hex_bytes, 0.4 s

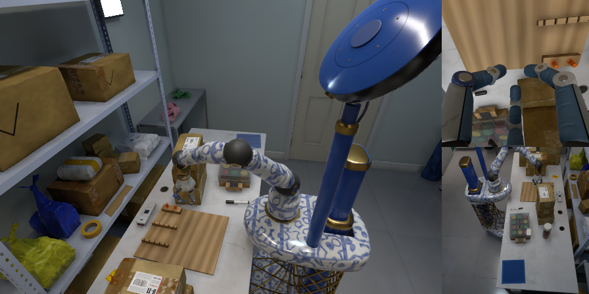R -189 860 824, 1 100 0, -65 1 76, 31, tips 0 -23 147, 20 11 147, -20 12 147. Base. Camera 1041, -2 56 83, 100 3 0

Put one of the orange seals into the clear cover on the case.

877AA791B812807BB4C8D800800800800800800800800800800800800
